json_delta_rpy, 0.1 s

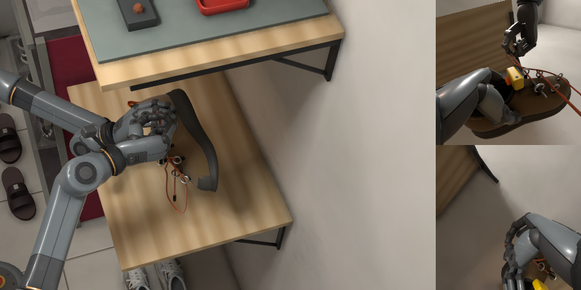R 614 -104 367, 57 82 -10, 82 -57 -1, 0, tips 17 39 107, 24 49 108, 6 45 64, -14 43 56. L 648 -54 230, 90 -43 -4, -4 1 -100, 58, tips 18 -9 124, 27 -81 125, 6 -85 125, -16 -88 121. Camera 324 -1005 1558, 25 53 -81, 93 -36 5

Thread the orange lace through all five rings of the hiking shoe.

{"right": {"position": {"x": 0.0, "y": -0.5, "z": -6.4}}, "left": {"grip": 0.44}}
